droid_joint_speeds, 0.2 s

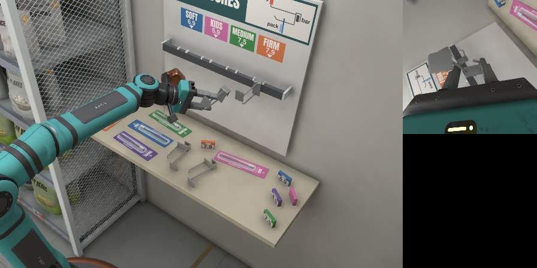R joints -21 -16 114 -75 45 8, 661 69 327, 87 -40 -29, -16 31 -94, 45. Camera -11 -777 1111, 46 60 -65, 82 -58 4

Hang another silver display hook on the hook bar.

[-0.17, 0.14, -0.07, -0.78, 0.27, 0.20, 0.68]
